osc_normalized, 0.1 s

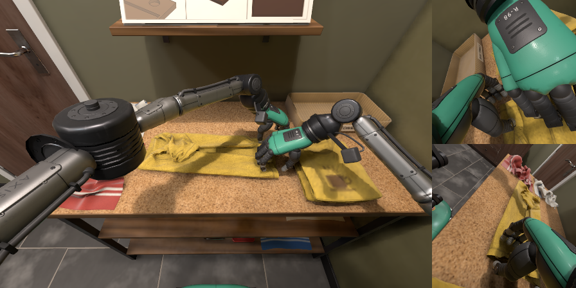R 455 -169 831, -1 2 -100, 9 100 2, 42, tips 15 19 124, 21 75 125, 4 76 125, -13 76 122, -28 78 109. L 564 -179 832, 1 0 -100, -9 100 0, 45, tips 15 -17 125, 21 -77 125, 4 -77 126, -13 -77 122, -27 -80 109. Base. Head 0 38. Camera 158 0 1256, 68 0 -74, 0 -100 0

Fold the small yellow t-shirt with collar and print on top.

[-0.001, -0.001, -0.024, 0.010, -0.013, 0.011, 0.12, 0.000, 0.000, 0.000, 0.000, 0.000, 0.000, 0.000, 0.000, 0.000, 0.000, 0.000, 0.000, 0.000, 0.000, 0.000, -0.003, 0.001, -0.026, 0.000, 0.000, 0.000, 0.06, 0.000, 0.000, 0.000, 0.000, 0.000, 0.000, 0.000, 0.000, 0.000, 0.000, 0.000, 0.000, 0.000, 0.000, 0.000, 0.000, 0.000, 0.000, 0.000, 0.000]
